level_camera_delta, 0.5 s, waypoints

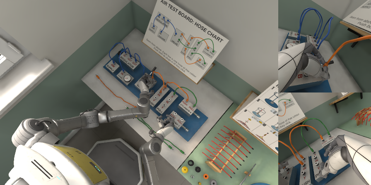R 66 1198 235, -16 51 84, 99 5 15, 10, tips 17 32 122, 18 70 124, 7 47 80, -11 43 71. L 5 1216 491, 63 50 59, 69 -3 -72, 0, tips 18 -43 123, 18 -66 124, 7 -48 68, -11 -46 60. Base. Camera 2036, -7 95 31, 100 7 0

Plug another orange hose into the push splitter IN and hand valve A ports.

R501500500500500500499t500500500i500500500m500500500r500500500 L500511500499501501500t501492497i501507497m500501500r500501501 B500500500
